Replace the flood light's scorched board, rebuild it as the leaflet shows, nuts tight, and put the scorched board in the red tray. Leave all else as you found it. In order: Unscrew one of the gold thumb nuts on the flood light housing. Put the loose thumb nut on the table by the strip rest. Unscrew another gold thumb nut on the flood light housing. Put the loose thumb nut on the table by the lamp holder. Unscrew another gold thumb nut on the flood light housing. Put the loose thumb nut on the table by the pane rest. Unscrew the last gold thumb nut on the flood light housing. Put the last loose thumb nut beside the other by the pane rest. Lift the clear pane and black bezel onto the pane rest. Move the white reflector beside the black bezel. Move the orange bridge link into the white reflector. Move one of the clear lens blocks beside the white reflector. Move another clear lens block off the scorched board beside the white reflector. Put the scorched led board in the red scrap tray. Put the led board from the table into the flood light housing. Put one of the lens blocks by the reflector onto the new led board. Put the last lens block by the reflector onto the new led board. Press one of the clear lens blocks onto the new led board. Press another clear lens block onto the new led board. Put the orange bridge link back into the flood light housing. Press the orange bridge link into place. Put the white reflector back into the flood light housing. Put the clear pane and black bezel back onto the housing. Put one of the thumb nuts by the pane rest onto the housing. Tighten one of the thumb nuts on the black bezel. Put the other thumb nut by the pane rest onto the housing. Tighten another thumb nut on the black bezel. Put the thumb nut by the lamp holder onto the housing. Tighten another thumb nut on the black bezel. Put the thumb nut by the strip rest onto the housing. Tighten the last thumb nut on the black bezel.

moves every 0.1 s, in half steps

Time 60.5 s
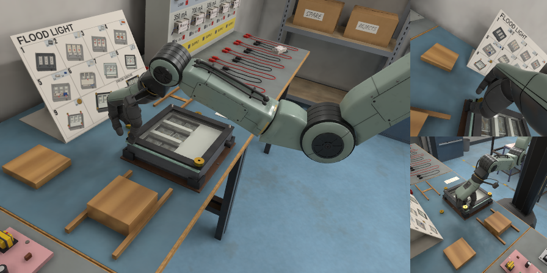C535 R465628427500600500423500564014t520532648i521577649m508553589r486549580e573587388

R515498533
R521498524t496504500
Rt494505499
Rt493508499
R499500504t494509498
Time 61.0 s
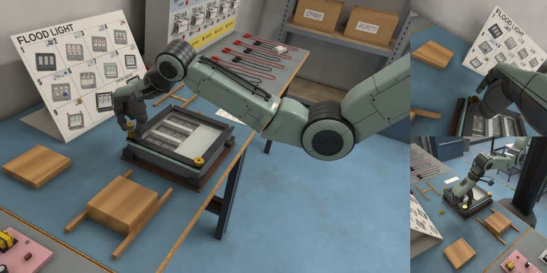C535 R468628431500600500424500564021t521526650i521580650m508553589r486549580e574588390

Rt495511498
Rt498512498
Rt499513498
Rt501513497
Rt502514497
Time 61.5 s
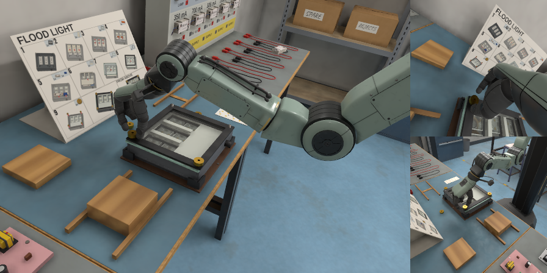C535 R468628431500600500424500564019t516528649i521580650m508553589r486549580e574588390

R497498511t503514497
R499498527t503514497
R509498525t504515497
R525498502t505513497
R530500473t505506499
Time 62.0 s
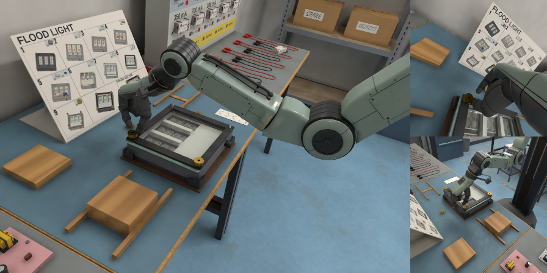C535 R471628435500600500424500564005t519543646i521580650m508553589r486549580e577589391

R522500457t501495502
R503500458t499490503
R485500467t499491502i500499500
R480502464i501494499
R486502456t500497500i501491498
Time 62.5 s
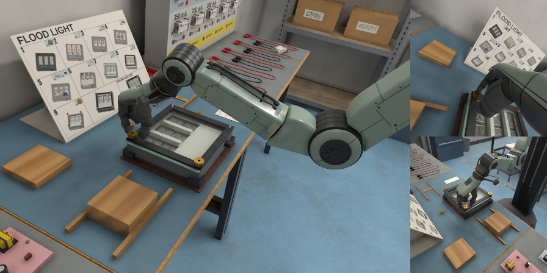C535 R471628426500600500424499565017t520534649i519588651m508553589r486549580e578591387

R484502469i501489498
R473500499t500499500i501488498
R470498527i500497500
R481500544i500502500
R497500544i499503501
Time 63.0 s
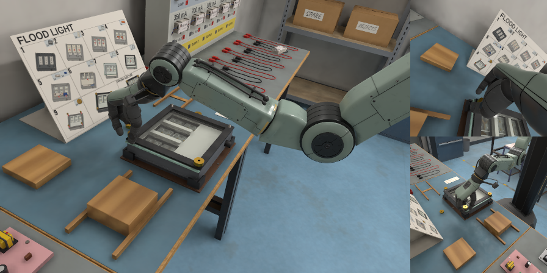C535 R465628427501600500423500564013t519533649i521577649m508553589r486549580e573587388

R515498533
R521498534
R515500542t494505499i500501500
R516500531t493509499
R528500505t495512498
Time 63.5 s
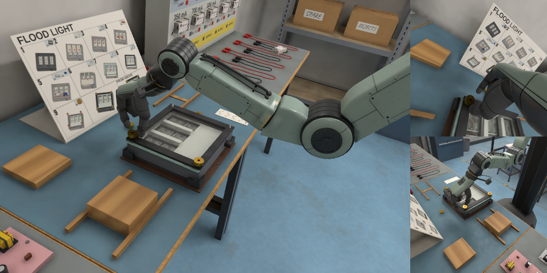C535 R469628435500600500424500564021t519526649i520579650m508553589r486549580e575588392

R531500475t499507499
R522498457t502500500
R503500456t503498501
R485502465
R478502462t501498500i501495499
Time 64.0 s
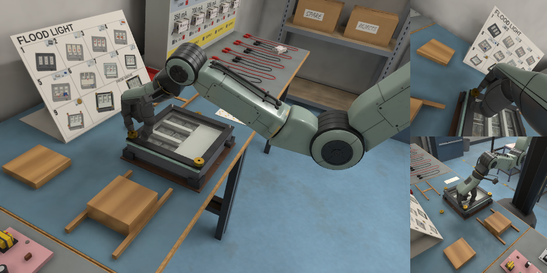C535 R472628428499600501424499565017t519533649i519587651m508553589r486549580e579591387

R486502456i501491499
R484502469i502489498
R473500499i502488498
R470498528i500497499
R481502546i499502500
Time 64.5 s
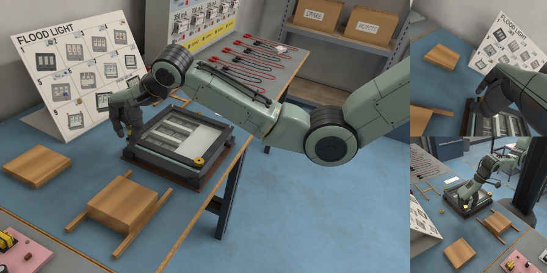C535 R466628424500600500424500564013t520532649i521576649m508553589r486549580e574588387

R497500542i499503501
R514496531
R521498534t496504499
R515500542t494505499
R516500531t493509499
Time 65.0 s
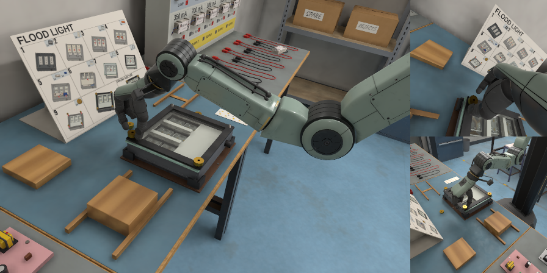C535 R468628432500600500423500564022t523525650i520579650m508553589r486549580e574587391

R528500503t496512498
R530500473t500506499
R522498457t502500500
R503498458t502497501
R483502467
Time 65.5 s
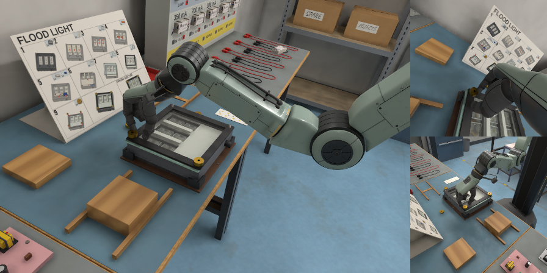C535 R474627429500600501424499565015t519534648i520584651m508553589r486549580e580591388

R478504462
R486502454i501492499
R486500469i502489498
R473500499i501489498
R468498529i500497499
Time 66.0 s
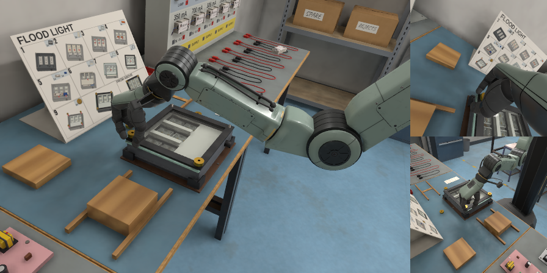C535 R468628422500600501424500564013t519532649i521577650m508553589r486549580e575589386

R479500545i499502501
R499500542
R517498533i500502500
R521498524
Rt494505499
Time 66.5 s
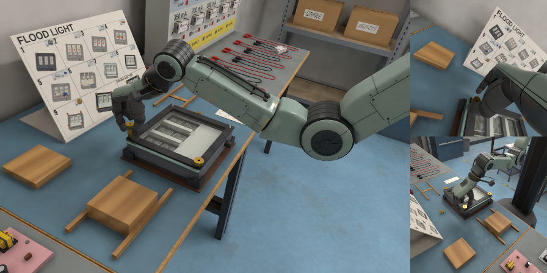C535 R467628430500600500423500564019t523527650i521579650m508553589r486549580e574588390

Rt494507498
Rt495509497
Rt496511497
Rt498512497
Rt499512498
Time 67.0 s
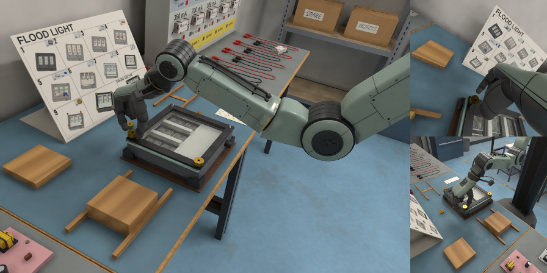C535 R468628431500600500424500564019t518528649i521579650m508553589r486549580e574588390

Rt500513498
R497498511t500513498
R498498525t501514498
R507498527t502515497
R522498507
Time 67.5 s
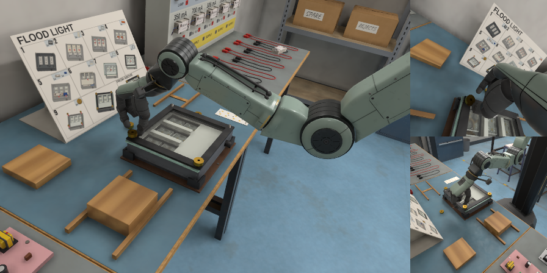C535 R469628435500600500423500564011t516536648i521579650m508553589r486549580e575588392

R532500479t504508498
R524500458t502495501
R507500457t501491502
R487500466t500491502
R479502466
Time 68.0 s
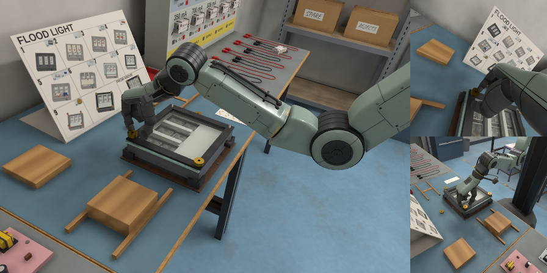C535 R473627428500600501424499565014t520536648i519586651m508553589r486549580e579591388

R485502458t500498501i501491499
R486502464i501489499
R477500492i501488498
R469498523i501495499
R476500543i500502500
